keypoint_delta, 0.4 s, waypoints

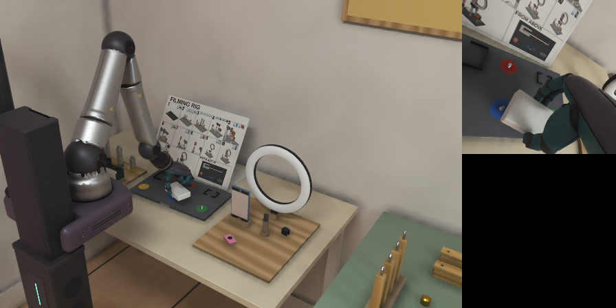R -176 959 1513, 0 100 0, 79 0 61, 50, tips 15 12 124, 23 77 126, 6 77 126, -10 43 56, -22 42 51. Base. Camera 1781, 1 47 88, 100 -2 0

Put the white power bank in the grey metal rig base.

R460502650523499499475500504t501521497i499490499m500489497r500500500l500500500 B500500500
